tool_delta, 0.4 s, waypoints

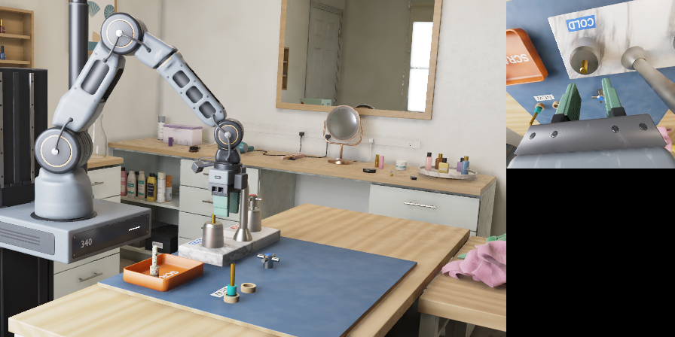R -49 331 1463, 0 100 0, 45 0 89, 37. Base. Camera 470, 1 15 99, 100 -5 0

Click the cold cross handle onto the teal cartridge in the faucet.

R424507544500500444493 B500500500
